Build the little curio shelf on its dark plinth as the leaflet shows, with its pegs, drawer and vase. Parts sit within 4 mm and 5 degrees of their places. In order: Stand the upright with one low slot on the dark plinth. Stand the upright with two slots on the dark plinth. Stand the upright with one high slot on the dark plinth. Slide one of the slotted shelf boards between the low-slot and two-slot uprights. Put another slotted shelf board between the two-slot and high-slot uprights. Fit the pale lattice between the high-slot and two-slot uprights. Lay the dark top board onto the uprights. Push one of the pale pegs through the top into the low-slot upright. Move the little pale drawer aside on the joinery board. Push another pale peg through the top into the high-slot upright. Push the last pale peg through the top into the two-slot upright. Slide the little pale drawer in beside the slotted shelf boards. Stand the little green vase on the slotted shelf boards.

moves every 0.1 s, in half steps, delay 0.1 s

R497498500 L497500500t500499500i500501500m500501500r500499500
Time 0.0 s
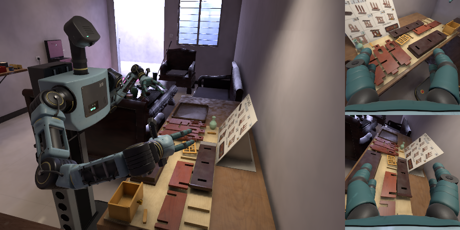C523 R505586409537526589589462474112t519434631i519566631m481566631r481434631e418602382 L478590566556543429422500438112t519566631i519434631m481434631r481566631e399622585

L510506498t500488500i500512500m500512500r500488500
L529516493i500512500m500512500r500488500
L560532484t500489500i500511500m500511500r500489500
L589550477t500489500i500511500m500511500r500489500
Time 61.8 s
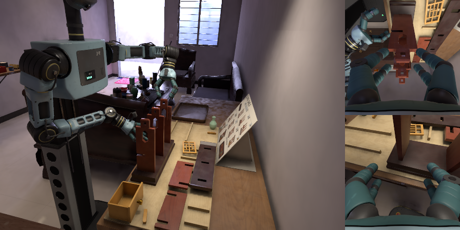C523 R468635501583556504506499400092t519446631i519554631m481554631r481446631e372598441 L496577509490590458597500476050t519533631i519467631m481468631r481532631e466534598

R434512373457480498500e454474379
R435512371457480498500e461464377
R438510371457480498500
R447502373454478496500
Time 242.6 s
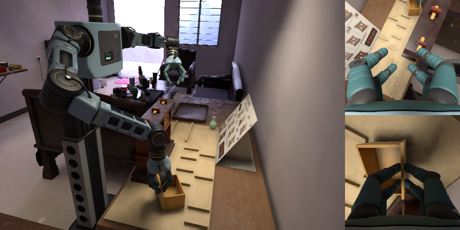C523 R496634407508600502403508476000t519493630i519509631m481509631r481494631e428539391 L508562521509582444401500483055t519536631i519465631m481480631r481519631e473520623

R497490500 L494502498498494512500t500495500i500505500m500494500r500507500
R497480500 L489504494497488523500
R496466499498502499500 L483506489491478542500t500495500i500505500
R491456492500506500500e486474486 L481510485490470556500t500494500i500505500
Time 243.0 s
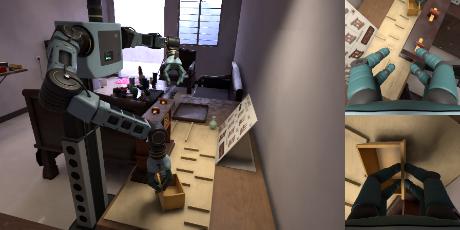C523 R496632407508600502403508476000t519493630i519509631m481509631r481494631e427539391 L507562520505582443403491479047t519532631i519468631m481476632r481525631e474520622

R472454471500520500500e469462477 L478510482489466566500t500499499i500502499m500500499r500499499
R450456448500536500500e449460474 L478510482488464571500t500495499i500508498m500508498r500492498
R429460426500550500500 L480506481488464571500t500498500i500503500m500499500r500501500
R416462413502560501500t500526483i500462469r500538467 L482502480490464572500t500495499i500506499m500505499r500495499
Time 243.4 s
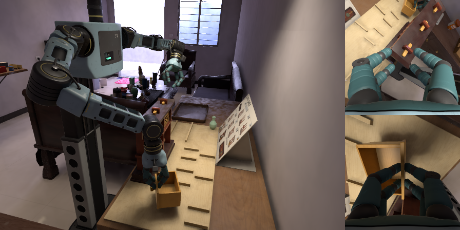C523 R491625401509600500401509489000t519493630i519509631m481509630r481494631e422533387 L504564517486576437420454463038t519527631i519474630m481478630r481522630e476523620

R411460406502564501500 L487498481491466570500t500499501i500499501m500496501r500504501
R411456406500566500500 L491496482491466570500
R413446410500564500500 L496494483491466573500t500501501
R416438420499560502500 L500490484491466573500t500501500i500499500
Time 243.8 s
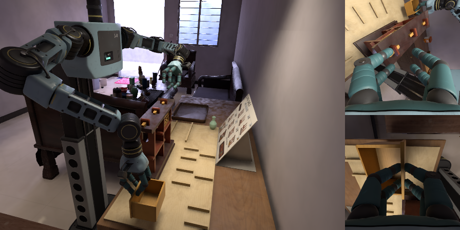C523 R476618385508600498404509527000t519493630i519509631m481509631r481494631e408525383 L501564513470563428455424453035t519526632i519474631m481476631r481525631e477526619

R423434442499546502500 L504488485493466575500m500499500
R436436473499528502500 L507486485493468575500
R455458520499496502500 L511484486493468575500
R465488562500470503500 L517484488492470576500
